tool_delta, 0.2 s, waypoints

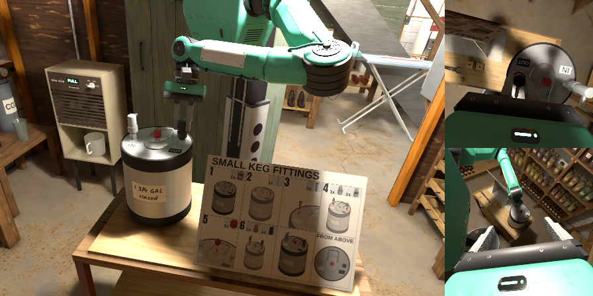R -225 -62 1100, 30 66 -69, -68 -37 -64, 110. L -87 369 761, -4 94 -34, -99 0 11, 23. Base. Camera 687, 4 49 87, 100 -8 0

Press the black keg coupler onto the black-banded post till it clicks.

R500499500500500500500 L496501511500500500478 B500500500
